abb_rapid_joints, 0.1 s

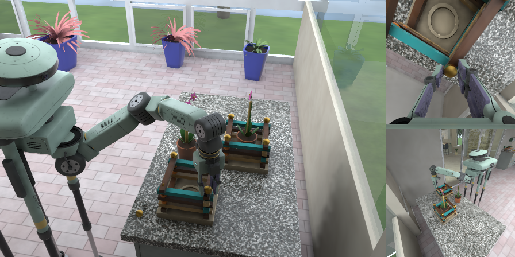R joints -23 124 90 64 59 105 -166, 777 -137 160, 0 0 -100, 86 51 0, 31. Torso joints 610. Base. Camera 854 -908 967, -13 80 -59, 99 16 0
MoveAbsJ [-23.2,124.2,89.5,64.0,58.8,104.8,-165.9], vmax, fine, tool0;
g_MoveTo 31.1;
Set_torso [610.5];
Set_base [0.0,0.0,0.0];

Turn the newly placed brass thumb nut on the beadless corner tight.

MoveAbsJ [-23.2,124.0,89.2,64.0,59.1,104.9,-163.5], vmax, fine, tool0;
g_MoveTo 22.2;
Set_base [0.1,0.2,0.0];
